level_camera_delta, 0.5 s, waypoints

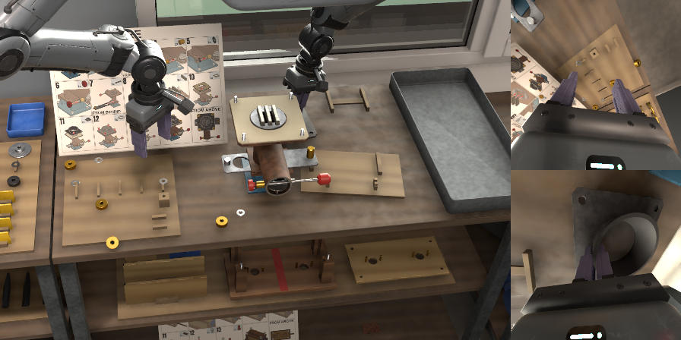R 152 1245 1526, -19 97 -12, -83 -22 -51, 10. L -179 1076 1199, 0 100 0, -59 0 -81, 65. Base. Camera 2075, 3 69 72, 100 -4 0

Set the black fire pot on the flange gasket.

R563322500500506501490 L500500501 B500500500
